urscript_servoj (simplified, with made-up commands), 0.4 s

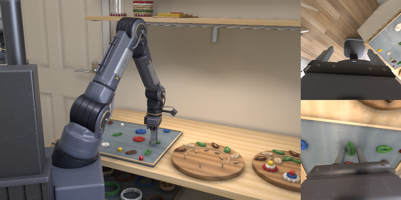R joints 29 22 -27 114 -4 30 66, 272 -487 24, 0 0 -100, -90 43 0, 36. L joints -31 20 -7 88 -16 81 28, 431 112 291, 0 0 -100, 0 -100 0, 110. Torso joints 492. Base. Camera -940 -178 582, 93 -22 -28, -23 -97 2
right: servoj([0.5075, 0.3803, -0.4736, 1.9887, -0.0764, 0.5320, 1.1480])
right: rq_move(171)
left: servoj([-0.5343, 0.3404, -0.1163, 1.5387, -0.2830, 1.4186, 0.4867])
left: rq_move(0)
set_torso([0.492])
set_base([0.000, 0.000, 0.0000])

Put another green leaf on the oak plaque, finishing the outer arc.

right: servoj([0.5119, 0.3760, -0.4706, 1.9936, -0.0734, 0.5237, 1.1421])
right: rq_move(208)
set_base([0.000, 0.000, 0.0003])
